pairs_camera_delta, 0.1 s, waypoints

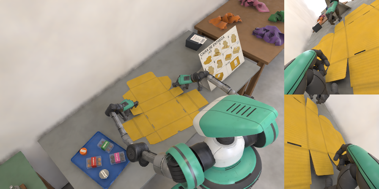R 267 -48 1742, -18 45 87, -98 -16 -12, 29, tips 16 16 107, 16 78 108, 6 44 74, -10 40 66, -21 39 59. L -62 110 1646, 26 43 86, -65 74 -18, 30, tips 16 -16 107, 16 -78 108, 6 -44 74, -10 -40 66, -22 -39 60. Base. Camera 1378, -7 -62 -78

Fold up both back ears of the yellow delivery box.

R: position x=-2 y=+9 z=+10 rotation rx=-0.1 ry=+0.2 rz=-0.2 grip=-1 thumb thumb_x=+0 thumb_y=+0 thumb_z=+0 index index_x=+0 index_y=+0 index_z=+0 middle middle_x=+0 middle_y=+0 middle_z=+0 ring ring_x=+0 ring_y=+0 ring_z=+0 little little_x=+0 little_y=+0 little_z=+0 | L: position x=+5 y=+7 z=+12 grip=-1 thumb thumb_x=+0 thumb_y=+0 thumb_z=-1 index index_x=-1 index_y=+0 index_z=+0 middle middle_x=+0 middle_y=+0 middle_z=+0 ring ring_x=+0 ring_y=+0 ring_z=+0 little little_x=+0 little_y=+0 little_z=+0 | base forward=+0 left=+0 turn_left=+0.0
